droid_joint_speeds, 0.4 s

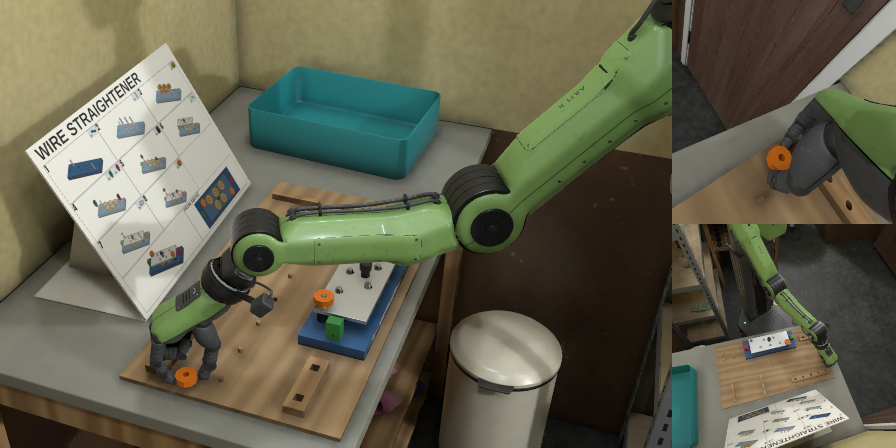R joints 39 -3 50 -52 -4, 691 -121 25, 0 0 -100, 100 8 0, 17, tips 15 25 124, 16 69 125, 6 44 74, -10 40 66. Torso joints 757. Base. Camera 569 703 808, -8 -83 -55, -100 8 2

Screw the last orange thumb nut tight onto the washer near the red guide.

[0.00, 0.00, 0.00, 0.00, 0.00, 0.89, 0.001, 0.002, 0.000, 0.001, -0.006, -0.002, 0.000, 0.000, 0.000, 0.000, 0.000, 0.000, 0.000, 0.000, 0.000, 0.000]
